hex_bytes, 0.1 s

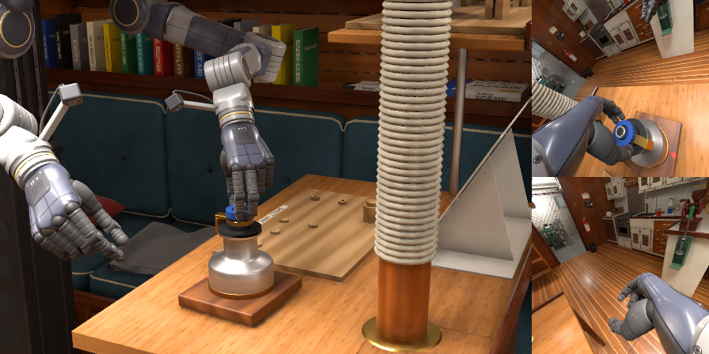R -194 357 875, 71 71 5, 6 1 -100, 20, tips 15 23 124, 15 71 125, 6 43 74, -10 41 66, -21 39 59. L -50 411 1171, -1 100 0, -31 0 95, 47, tips 15 -15 125, 24 -77 125, 6 -78 125, -10 -39 62, -22 -40 57. Base. Camera 1440, 0 29 96, 100 1 0

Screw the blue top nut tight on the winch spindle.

800800800800800800CC18008008008008008008008008008008008008008008007F78008017FB80457B812800800800800800800800800800800800800800803810800800800
